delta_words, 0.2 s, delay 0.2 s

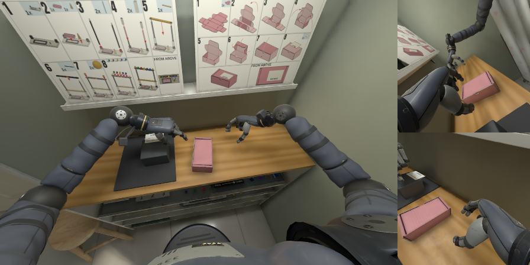R 167 483 409, -42 88 -23, -46 1 89, 62, tips 15 8 124, 24 85 125, 7 86 125, -10 40 66, -21 39 59. L -94 450 345, 40 91 3, -91 41 -4, 43, tips 15 -8 124, 15 -90 125, 6 -44 74, -10 -40 66, -22 -39 59. Base. Head -9 49. Camera 1422, 0 75 66, 100 0 0

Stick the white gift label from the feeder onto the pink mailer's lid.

R right 2 down 1 open 1t500500500i500500500m500500500r500500500l500500500 L left 92 up 8 away 2 tipaway 1 ccw 4 tipright 14 close 23t500487500i500518500m500500500r500500500l500500500 B500500500 E501500
